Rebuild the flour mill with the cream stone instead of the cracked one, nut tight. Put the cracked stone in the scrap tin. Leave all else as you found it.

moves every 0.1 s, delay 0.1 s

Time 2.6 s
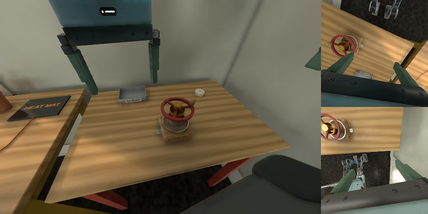C543 R581517300500600500594500535110e629486244 L482527299500600501407500464110e422495256

hold
B500500496
B501498487
B503497474
B505495460
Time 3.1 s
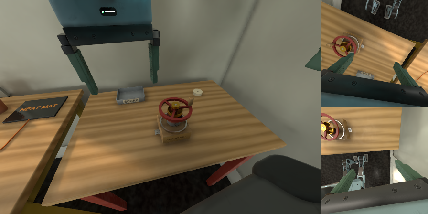C543 R581517300501600500594499535110e628486245 L482527299500600501407501464110e422495256

B506494448
B506493439
B507492432
B507491427
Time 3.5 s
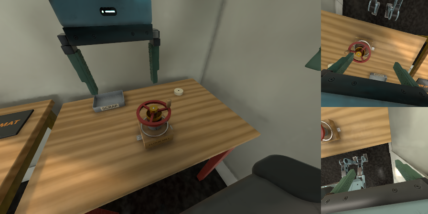C543 R581517300500600500594500535110e627486247 L482527299500600500407500464110e420495254

B507490425
B508490425
B508491427
B507492432
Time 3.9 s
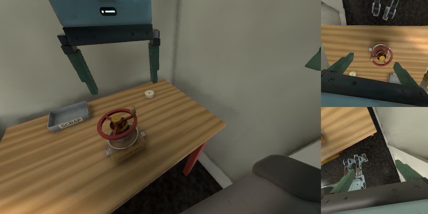C543 R581517300500600500594500535110e627486247 L482527299500600500407500464110e420495253

B506493440
B505494449
B504495460
B503497473
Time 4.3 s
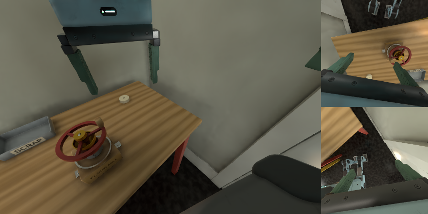C543 R581517300500600500594500535110e628486246 L482527299500600500407500464110e421495255

B501499486
hold
hold
hold
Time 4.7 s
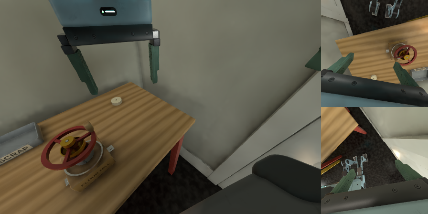C543 R581517300500600500594500535110e629486244 L482527299500600500407500464110e422495257

hold
hold
hold
L491502497500504500460
L481504495500510500460
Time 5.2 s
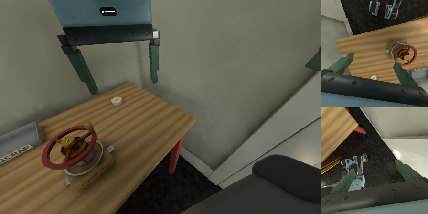C543 R581517300500600500594500535110e629486244 L482527299500600501407500464110e422495256

L467507492499515500460
L456510489499519500460
L449514487500521500465e454518483
L448518486500522500500e454520479
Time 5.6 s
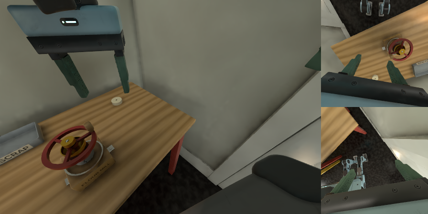C543 R581517300500600500594500535110e629486244 L469530295500600500401500484064e410500253

L452522487500521500500e459522479
L458524489500521500500e464524480
L466525492500521500500e473514480
L475526494499521500500e480512484
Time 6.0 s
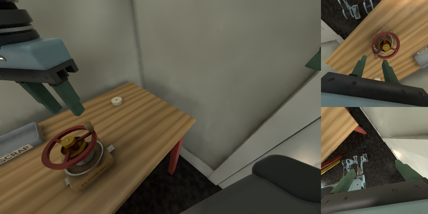C543 R581517300500600500594500535110e629486244 L449539290500600501401500516044e391509245

L484524496499521500500e486513490
L491522498500521500500e491514496
L496516499500517500500
L498511499500512500500
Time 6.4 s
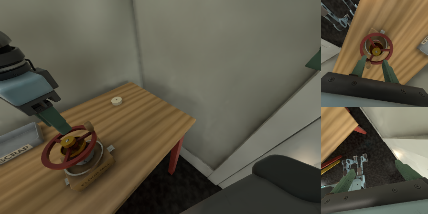C543 R581517300500600500594500535110e629486244 L441550288500600500411500546044e384514239

L500505500500506500500
hold
hold
hold
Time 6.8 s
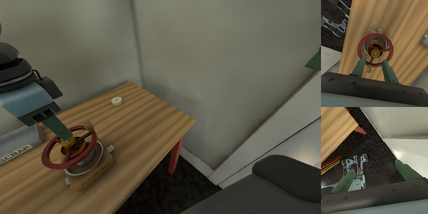C543 R581517300500600500594500535110e629486244 L440553288500600500417500556044e384517240

L498508497
L496517495
L496521496
L499519498500501500500
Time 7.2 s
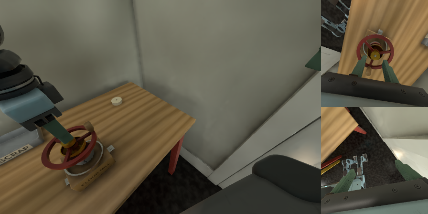C543 R581517300500600500594500535110e629486244 L439556287500600500417500556044e382519239

L500515500
L500510500
L500505500
L500503500500499500476
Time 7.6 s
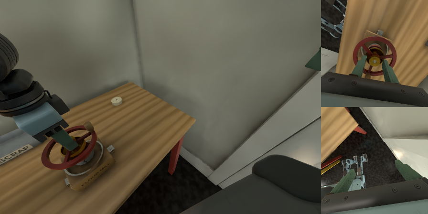C543 R581517300500600500594500535110e629486244 L439563286500600500418500557044e381522238

hold
hold
hold
L500500500500497500500
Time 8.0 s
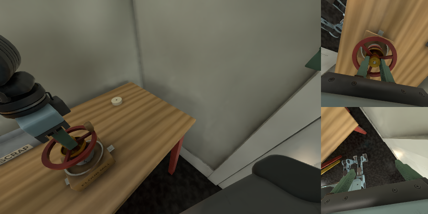C543 R581517300500600500594500535110e629486244 L439563286500600500417500556029e381523238

L500500500500477500500e501492498
L500500499500455500500
L500500499500445500500
L500500499500443500500
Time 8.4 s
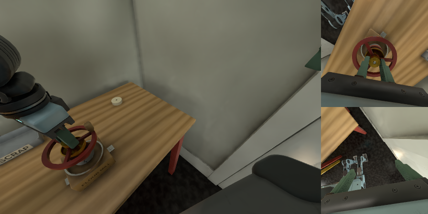C543 R581517300500600500594500535110e629486244 L439564287500600500403500526028e381521238

L501500499499443500500e501490497
L501500499499443500500
L501500499500443500500
L501500499499443500500e502491498
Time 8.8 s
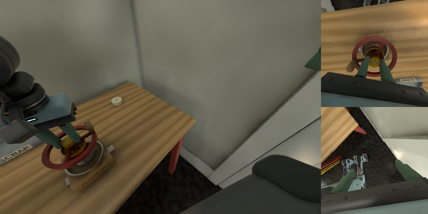C543 R581517300500600500594499535110e629486244 L439563287500600501416500445028e381517236

L501500499499443500500
L501500499500444500500e502490497
L501500500499444500500
L501500500499443500500e503488497
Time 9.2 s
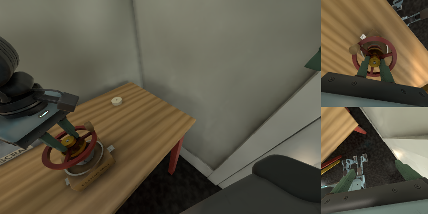C543 R581517301500600500594499535110e629486244 L439563286500600501485501401028e382514235

L501500500500443501500
L501500500499443501500
L501500500499443500500e504488497
L501500500500443500500
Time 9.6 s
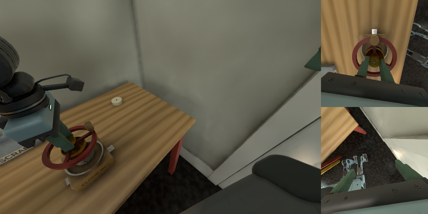C543 R581517301500600500594499535110e629486244 L439563286500600500564500423028e383509234

L500500500500444500500
L500500500500444500500
L500500500500443500500e505487496
L500500500500443500500
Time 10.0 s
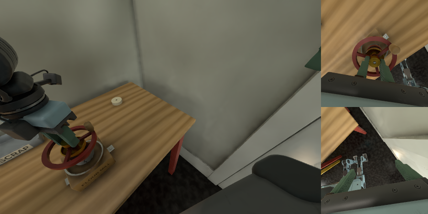C543 R581517300500600500594500535110e629486244 L439563286500600500600500497028e384505232

L500500500500443501500
L500500500499443501500e507486497
L499500500499443500500
L499500500500443501500
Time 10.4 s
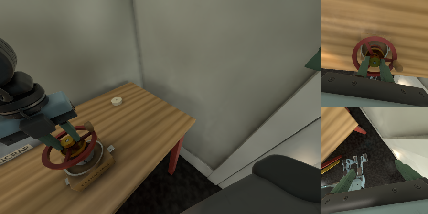C543 R581517300500600500594499535110e629486244 L439563286500600500569500573028e387499231

L499500500499443501500e509484496
L499500500499447500500
L499500500500467501500
L499500500499488501500
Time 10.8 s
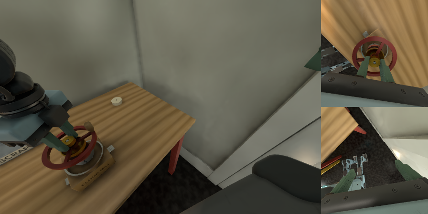C543 R581517301500600500594500535110e629486244 L439563287501600501493499600028e390493229

hold
hold
L500500499500525500512e486525507
L501500499500551500500e475551515
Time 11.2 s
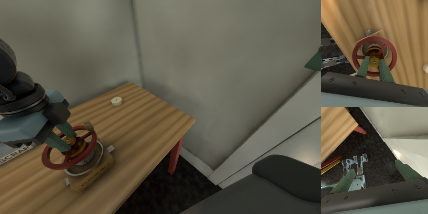C543 R581517301500600500594500535110e629486244 L439563287500600500483500598028e391492229

L499500500500560500500e480548515
L499500501500560500500
L500500500500560500500
L501500500500561500500e498511504
